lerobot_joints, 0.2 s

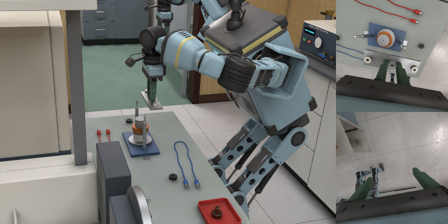R joints 60 115 -6 127 123 -96 31, 305 -421 215, 0 0 -100, 0 -100 0, 110. L joints 136 41 -89 93 -78 101 -128, 538 222 169, 0 0 -100, -2 -100 0, 23. Torso joints 359. Base. Camera 901 1500 716, -29 -86 -42, -95 30 4
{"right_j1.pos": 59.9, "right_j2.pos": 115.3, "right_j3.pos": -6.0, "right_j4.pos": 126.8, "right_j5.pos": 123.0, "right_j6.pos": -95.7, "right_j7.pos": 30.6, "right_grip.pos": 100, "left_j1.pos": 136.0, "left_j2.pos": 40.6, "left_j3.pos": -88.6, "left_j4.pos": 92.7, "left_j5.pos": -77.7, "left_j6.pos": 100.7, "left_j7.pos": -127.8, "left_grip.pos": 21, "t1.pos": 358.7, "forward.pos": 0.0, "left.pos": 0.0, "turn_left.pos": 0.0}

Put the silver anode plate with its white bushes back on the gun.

{"right_j1.pos": 59.9, "right_j2.pos": 115.3, "right_j3.pos": -6.0, "right_j4.pos": 126.8, "right_j5.pos": 123.0, "right_j6.pos": -95.7, "right_j7.pos": 30.6, "right_grip.pos": 100, "left_j1.pos": 136.9, "left_j2.pos": 39.2, "left_j3.pos": -88.2, "left_j4.pos": 84.2, "left_j5.pos": -78.5, "left_j6.pos": 103.2, "left_j7.pos": -134.7, "left_grip.pos": 12, "t1.pos": 358.7, "forward.pos": -0.1, "left.pos": 0.1, "turn_left.pos": 0.0}
